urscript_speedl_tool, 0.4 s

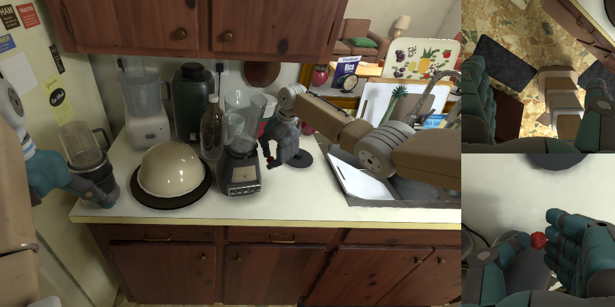R 196 596 739, -7 99 8, 70 11 -71, 22, tips 0 -26 180, 43 22 184, 14 22 184, -14 22 184, -43 22 184. L -340 445 307, 0 100 0, 79 0 62, 156, tips 0 97 180, 43 -93 183, 14 -93 183, -14 -93 183, -43 -93 183. Camera 699, 3 62 78, 100 -5 0

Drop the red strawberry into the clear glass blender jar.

speedl(in_tool([0.007, 0.005, -0.015, 0.02, 0.05, -0.07]), a=5) # right
rq_move(224) # right
set_thumb([0.000, 0.000, 0.000]) # right
set_index([0.000, 0.000, 0.000]) # right
set_middle([0.000, 0.000, 0.000]) # right
set_ring([0.000, 0.000, 0.000]) # right
set_little([0.000, 0.000, 0.000]) # right
speedl(in_tool([0.000, 0.000, 0.000, 0.00, 0.00, 0.00]), a=5) # left
rq_move(0) # left
set_thumb([0.000, 0.000, 0.000]) # left
set_index([0.000, 0.000, 0.000]) # left
set_middle([0.000, 0.000, 0.000]) # left
set_ring([0.000, 0.000, 0.000]) # left
set_little([0.000, 0.000, 0.000]) # left
